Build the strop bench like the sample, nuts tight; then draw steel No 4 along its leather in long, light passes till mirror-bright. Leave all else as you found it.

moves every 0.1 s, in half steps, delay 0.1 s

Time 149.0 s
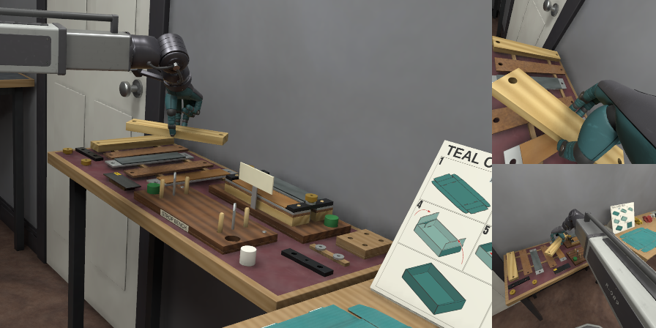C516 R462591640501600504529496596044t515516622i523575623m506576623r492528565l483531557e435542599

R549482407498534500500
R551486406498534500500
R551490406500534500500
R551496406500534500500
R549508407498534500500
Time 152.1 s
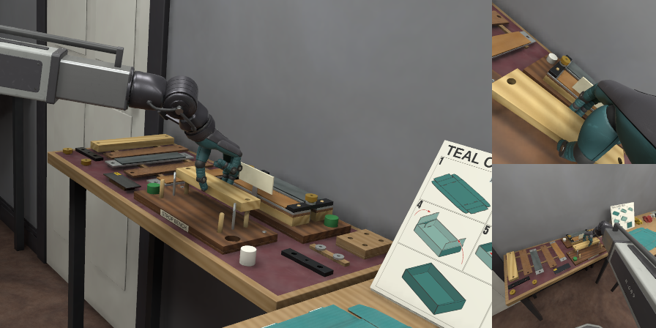C516 R487609591501600501580498560044t515516622i524575623m507575623r492529565l483531557e442557569

R497502503
R496502499
R499504498
R501504496
R503504497
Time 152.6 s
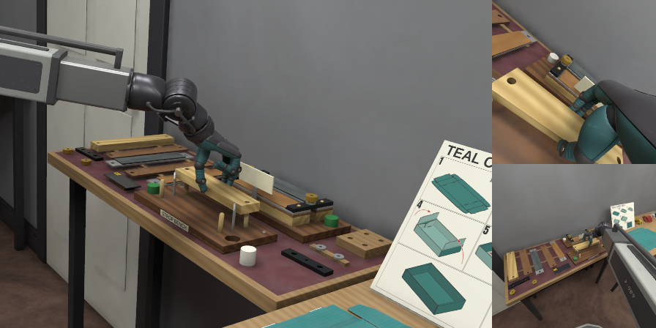C516 R487610591502600502580498560044t515516622i524575623m507576623r492529565l483531557e442557569

R504504499
R502508500
R501510502
R500510500
R500508500
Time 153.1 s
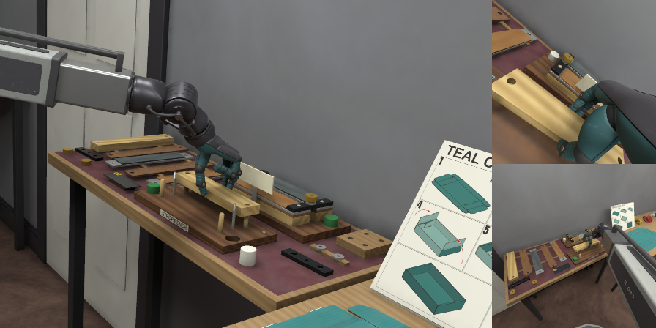C516 R487612591501600501580498560044t515516622i524575623m507576623r492529565l483531557e442559569

R500508500
R502508499
R502510499
R502510500
R502510500
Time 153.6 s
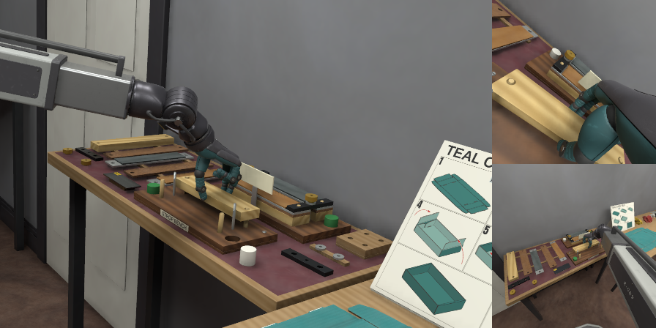C516 R487615591502600501580498560044t515516622i524575623m507575623r492529565l483531557e442561569

R502510500
R500510500
R500510500
R500508500
R500508500t505531491m499485496
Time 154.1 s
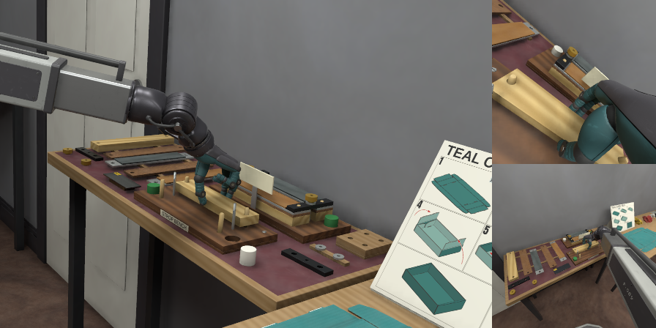C516 R487618591501600501580498560044t515516622i524575623m507575623r492529565l483531557e442564569

R502508500
R502508499
hold
hold
hold
hold
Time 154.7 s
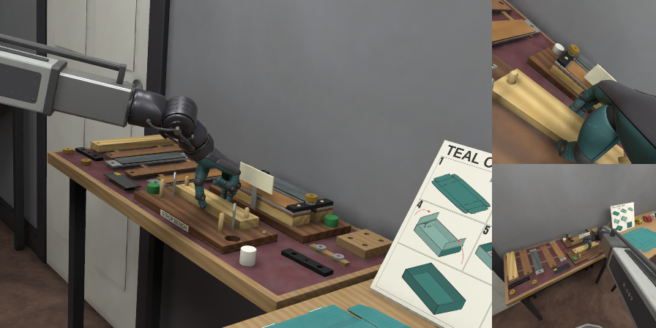C516 R487619591502600501580498560044t515516622i524575623m507576623r492529565l483531557e442565569

hold
R500502498
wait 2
R500502500t502518496i499491499m499492498r500500499l500500501
Rt500502500i500499500m500499500r500500499l500500501
Rt500499500i500501500m500501500r499500500l501500500
Rr499500500l501500500
Rt501499500i500501500m500501500r500500499
Rr501500500
Rt501496500i500504500m500504500
Rt500497500i500504500r500500504l500499504
Rt500499500r499501509l499500508
